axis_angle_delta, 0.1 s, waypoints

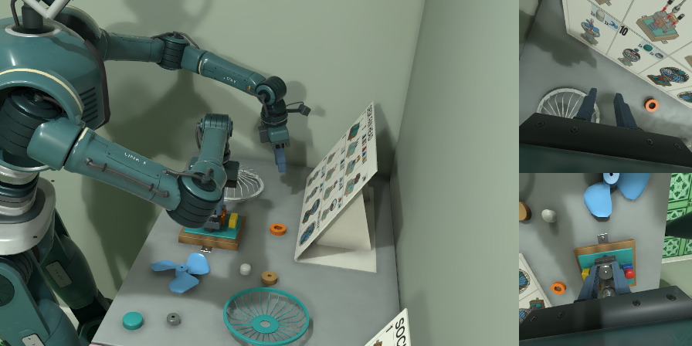R 392 43 92, -1 1 -100, -98 19 1, 23. L 586 238 112, 21 1 -98, 3 -100 0, 32. Base. Camera 274 -1269 882, 15 87 -46, 99 -13 8

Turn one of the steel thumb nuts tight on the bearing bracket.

right position: 0.1 0.0 0.0; rotation: 0.00 0.00 -1.00 27.5; gripper: 1.8
left position: 0.0 0.0 -0.1; rotation: -0.09 0.13 0.99 0.6
base: 0.1 0.0 0.0
